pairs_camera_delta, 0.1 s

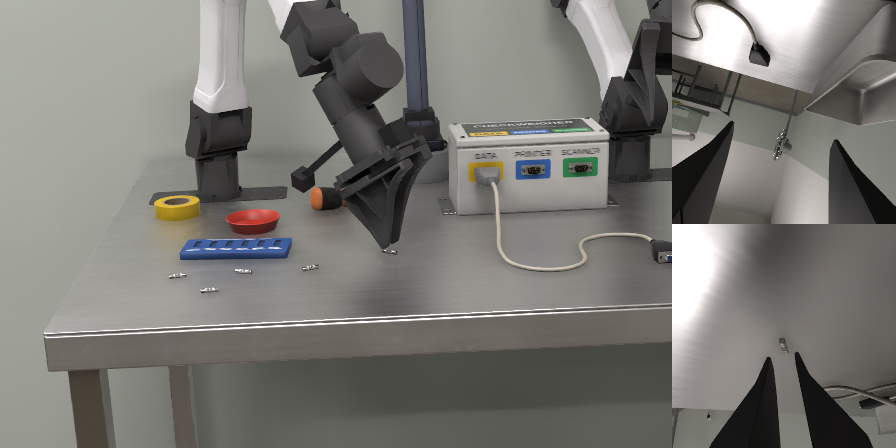R 60 15 1343, 48 88 -3, 56 -28 78, 18. L 428 -131 1391, -3 79 -61, 100 4 1, 75. Camera 427, -4 -96 -29

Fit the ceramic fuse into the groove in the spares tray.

R: position x=+1 y=+2 z=-1 rotation rx=-0.3 ry=+0.3 rz=+0.0
